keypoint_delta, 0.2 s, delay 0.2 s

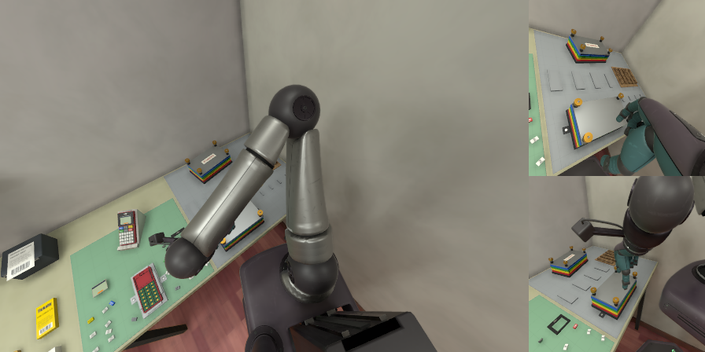R -146 575 199, 0 100 0, 17 0 99, 42, tips 15 8 124, 15 85 125, 6 44 74, -10 40 66, -21 39 59. Base. Camera 1641, 0 80 61, 100 0 0

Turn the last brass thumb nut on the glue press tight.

done
